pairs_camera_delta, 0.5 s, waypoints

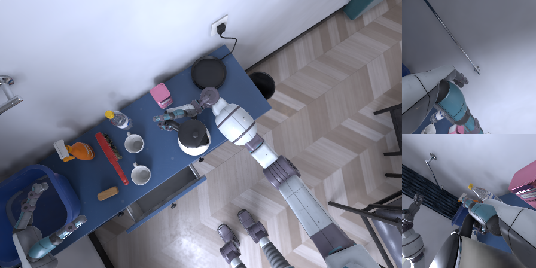R -139 11 918, -30 94 -13, -95 -29 10, 0, tips 84 118 99, 32 61 96, 7 61 88. L -370 185 557, 55 -82 17, 84 54 -11, 119, tips 21 13 152, 30 -130 154, 6 -130 154. Camera 1855, 0 -14 -99

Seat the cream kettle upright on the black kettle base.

R: position x=+0 y=-7 z=-41 rotation rx=-5.1 ry=+11.2 rz=-1.6 thumb thumb_x=-1 thumb_y=+0 thumb_z=+0 index index_x=+0 index_y=-3 index_z=-6 middle middle_x=+0 middle_y=+0 middle_z=-4 | L: position x=+0 y=+0 z=+0
